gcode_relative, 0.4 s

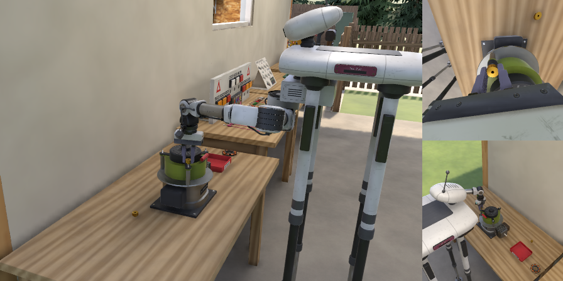R 565 235 248, 1 0 -100, 98 18 1, 23. Base. Camera -17 1576 850, 32 -89 -33, -94 -35 3

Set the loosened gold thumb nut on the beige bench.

G91 G1 X-9.0 Y20.1 Z42.8 A0.4 B0.3 C-12.1 S12.1
